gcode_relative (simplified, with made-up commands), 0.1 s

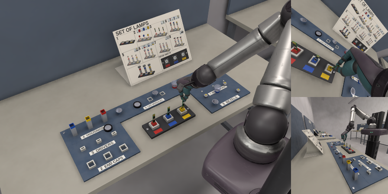R 459 -108 101, -2 0 -100, 98 -21 -2, 0, tips 15 36 125, 17 51 125, 7 44 67, -10 42 60, -22 40 54. Camera -89 574 962, 55 -46 -70, -67 -75 -3

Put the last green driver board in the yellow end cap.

G91 G1 X-0.1 Y-0.3 Z-0.8 A0.1 B-0.3 C-0.5 S0.0
